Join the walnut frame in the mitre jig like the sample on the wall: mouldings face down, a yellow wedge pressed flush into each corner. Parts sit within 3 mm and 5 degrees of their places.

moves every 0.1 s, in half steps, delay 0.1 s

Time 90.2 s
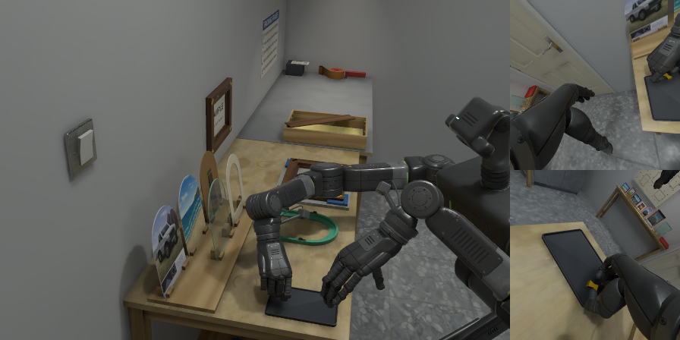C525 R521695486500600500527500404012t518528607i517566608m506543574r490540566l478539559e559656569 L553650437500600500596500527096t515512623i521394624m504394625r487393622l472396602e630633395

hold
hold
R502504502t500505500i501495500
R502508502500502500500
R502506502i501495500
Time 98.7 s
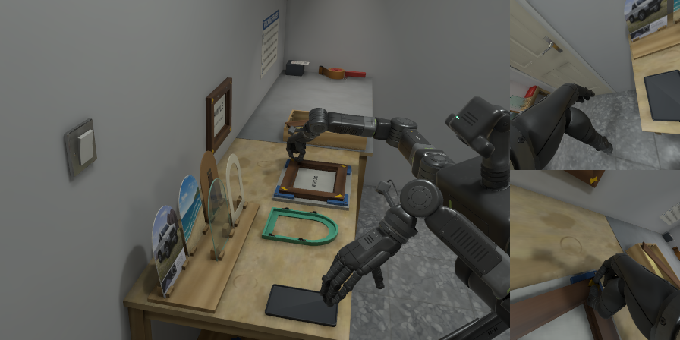C525 R545691677501600500448501585000t518534607i519555608m507544566r490542559l479541553e637650654 L553650438500600500596500527096t515512623i521394624m504394625r487393622l472396602e630634395

R502498500t500499500i501500500m500500499
Rt500498500i500501500
R504496498t500497500i500502500
R506490496498500498500t500496500i499506500m500500501r500500501l500500501
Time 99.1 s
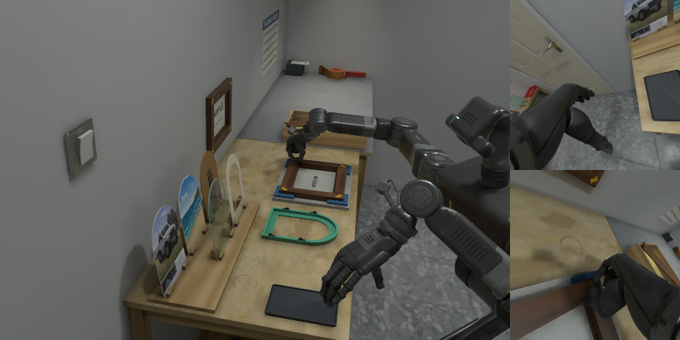C525 R545691677501600500448501585002t518533607i519555609m507544565r490542559l479541553e637650654 L553650438500600500596500527096t515512623i521394624m504394625r487393622l472396602e630634395

R507484491494500496500t500492501i499510499m500499505r500499503l500500502
R511486485488500495500t499496500m500499507r500499505l500500503
R513492481485500491500t499499500r500499505l500500503
R511502485487500493500m500500504r500499504
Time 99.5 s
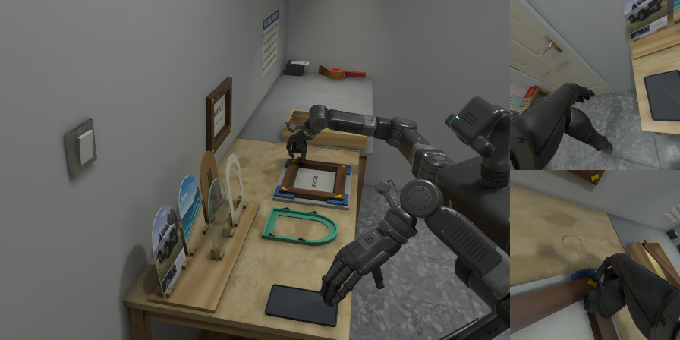C525 R547689675504600494448507585012t518527607i518565608m507543571r490541562l478541556e637650654 L553650438500600500596500527096t515512623i521394624m504394625r487393622l472396602e630634395

R507510491r500500502l500500502
R506516496m499500502r500500501
R504516498r500500501
R502512498i499500501m500500501l500499501
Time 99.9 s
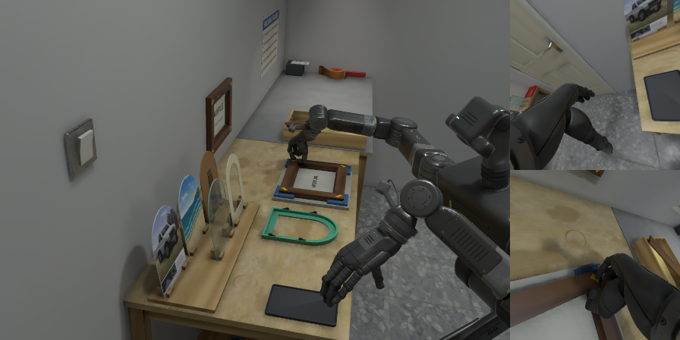C525 R548691673506599490449511585011t517528607i518565606m506543574r490540565l478541558e637650654 L553650438500600500596500527096t515512623i521394624m504394625r487393622l472396602e630634395

hold
Ri499501503l501499501
R504510498498500496500
Ri499502504
hold
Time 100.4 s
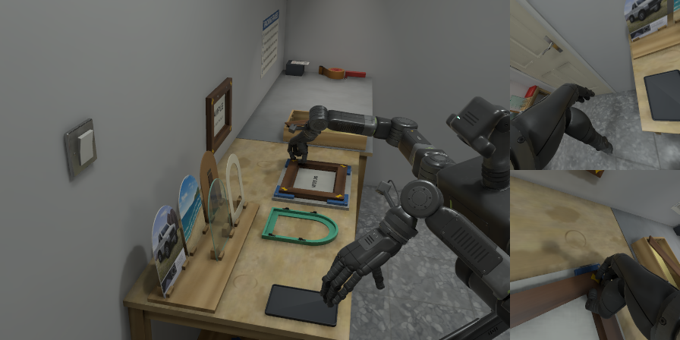C525 R548691673505599490449511585011t517528607i518564606m507543574r490540566l479539559e637650654 L553650438500600500596500527096t515512623i521394624m504394625r487393622l472396602e630634395

R504504496t499494500i498509504e500508500
R504494496t499489501i497517503
R504478498t498487504i496526508
R502458500t497485512i497533514
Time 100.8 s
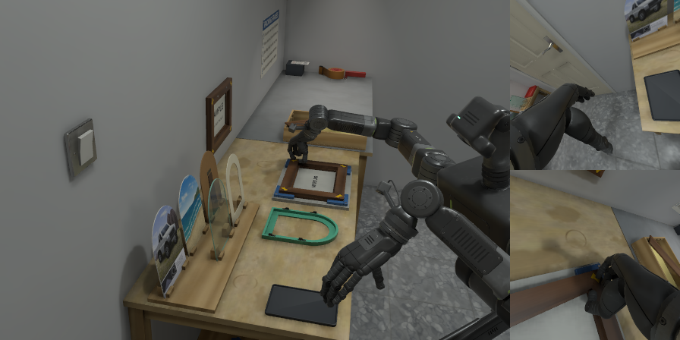C525 R548690673506599490449512585019t517523607i517570608m507543574r490540566l479539559e636651654 L553650438500600500596500527096t515512623i521394624m504394625r487393622l472396602e630634395

R505438484500500500500t499486515i499522513
R509422457502500502500i502504508
R515418425504500504500i502491503
R517428399506500504500i500490501
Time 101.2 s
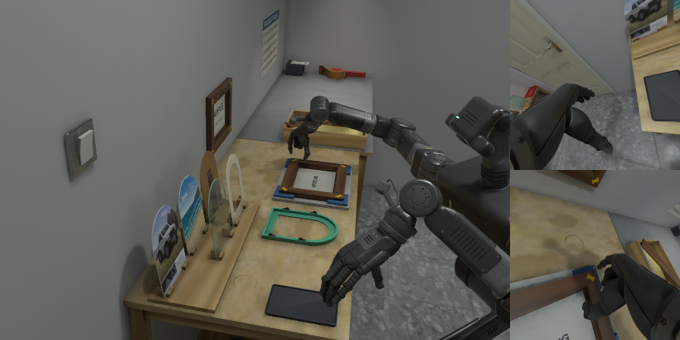C525 R548680670506599490449512585051t515506622i514600623m506543574r490540566l479539559e635650654 L553650438500600500596500527096t515512623i521394624m504394625r487393622l472396602e630634395

R520442384508500503500t500499500i500494500e476502498
R522450376508500503500t500499500
R519460394506500504500
R515472425
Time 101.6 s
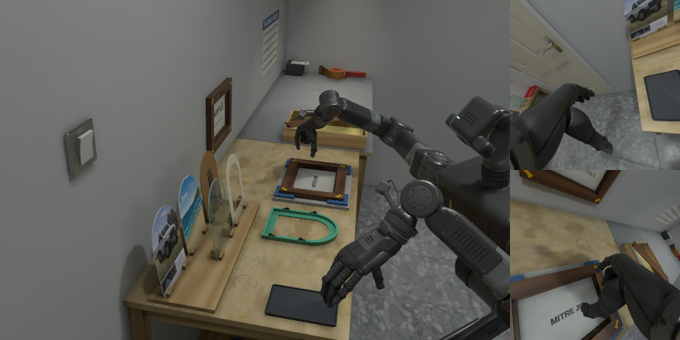C525 R552667648503600496449505586048t515504623i515590624m506543574r490540566l479539559e631650654 L553650438500600500596500527096t515512623i521394624m504394625r487393622l472396602e630634395

R511482449500500502500
R507486459500500502500e488488497
R507486461502500502500e492476497
R509484461e494466496
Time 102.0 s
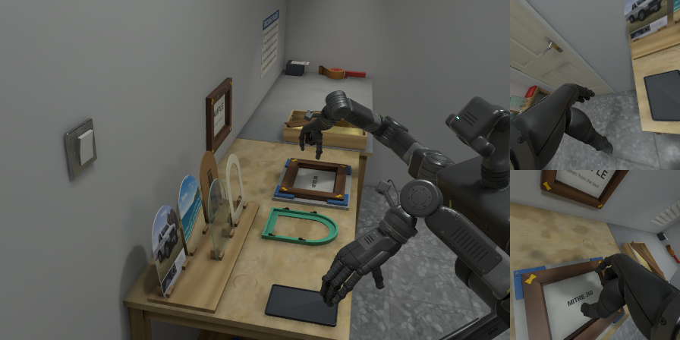C525 R554663636501600498448502586048t515504623i515590624m506543574r490540566l479539559e627649653 L553650438500600500596500527096t515512623i521394624m504394625r487393622l472396602e630634395

R509484459502500500500e490464495
R507484457502498502500e492462495
R506486464e494466494
R504490478e496480496
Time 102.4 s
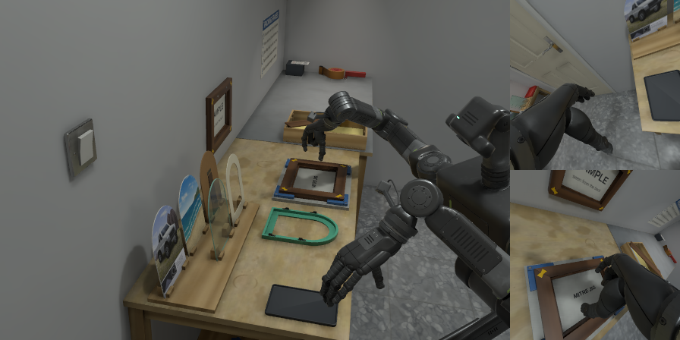C525 R555661628500600500448501586048t515504623i515590624m506543574r490540566l479539559e625642652 L553650438500600500596500527096t515512623i521394624m504394625r487393622l472396602e630634395

R503494492500500500500e496494498
Re500498500
hold
hold
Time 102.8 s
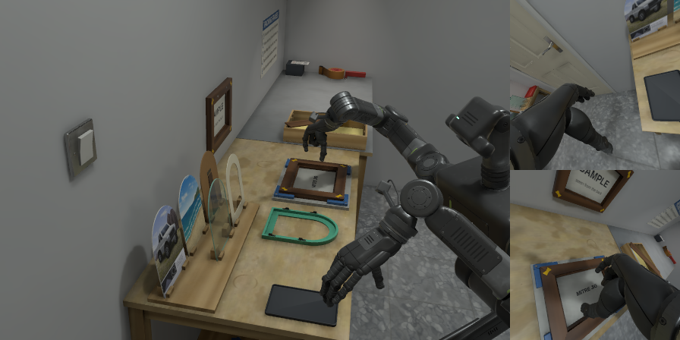C525 R555660625500600500448500585048t515504623i515590624m506543574r490540566l479539559e625639652 L553650438500600500596500527096t515512623i521394624m504394625r487393622l472396602e630634395

hold
hold
hold
hold
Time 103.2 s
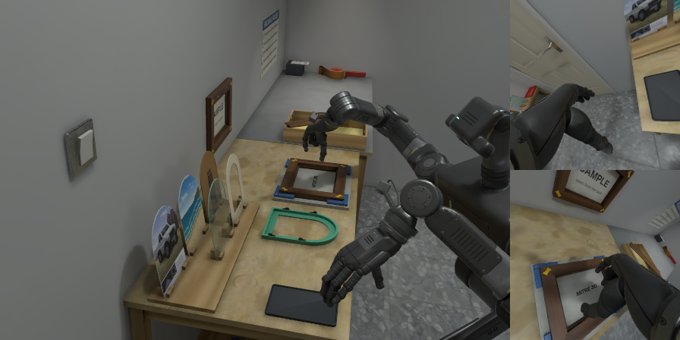C525 R555660625500600500448500585048t515504623i515590624m506543574r490540566l479539559e625639652 L553650438500600500596500527096t515512623i521394624m504394625r487393622l472396602e630634395

hold
hold
hold
hold
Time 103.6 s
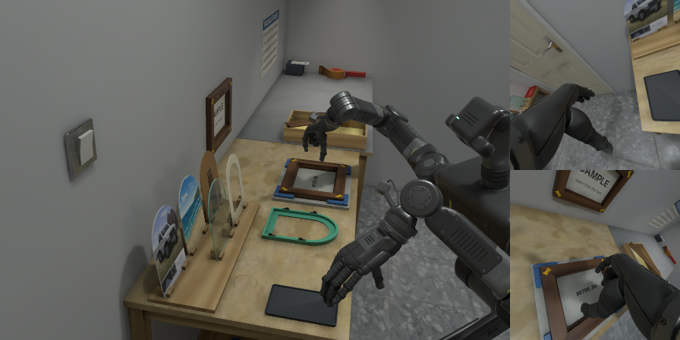C525 R555660625500600500448500585048t515504623i515590624m506543574r490540566l479539559e625639652 L553650438500600500596500527096t515512623i521394624m504394625r487393622l472396602e630634395

done
